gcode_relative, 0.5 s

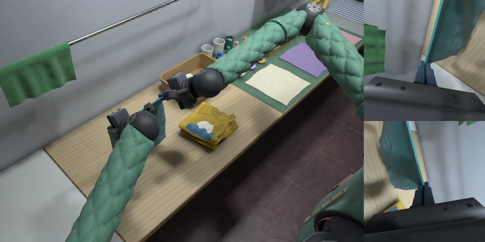R 761 71 310, 77 20 -61, 62 0 78, 3. L 760 291 308, 78 0 -62, -62 -1 -78, 2. Base. Camera 144 620 1027, 48 -51 -71, -71 -70 2

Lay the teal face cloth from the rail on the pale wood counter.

T1 G91 G1 X0.1 Y7.9 Z-5.7 A0.0 B1.2 C0.0 S0.0
T2 G91 G1 X-0.6 Y6.9 Z-5.1 A0.4 B0.6 C-0.1 S0.0
